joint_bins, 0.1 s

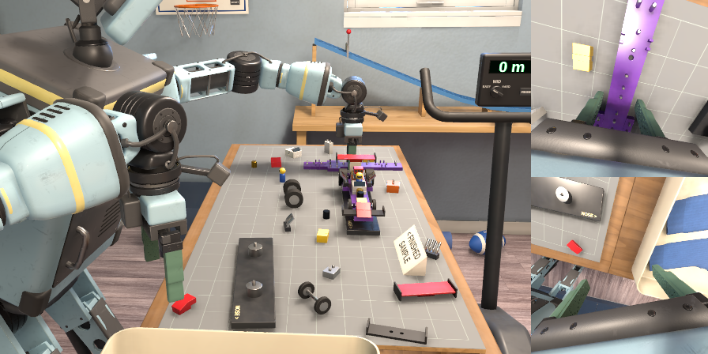R joints 125 74 -84 133 104 -100 23, 345 -317 156, 0 0 -100, 61 -79 0, 110. L joints 121 62 -113 58 -78 79 2, 534 592 26, 0 0 -100, 14 -99 0, 56. Torso joints 438. Base. Camera 632 -934 528, -21 92 -34, 98 22 -1

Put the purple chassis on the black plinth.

128 128 128 128 128 128 128 255 128 128 128 128 128 128 128 130 128 128 128 128
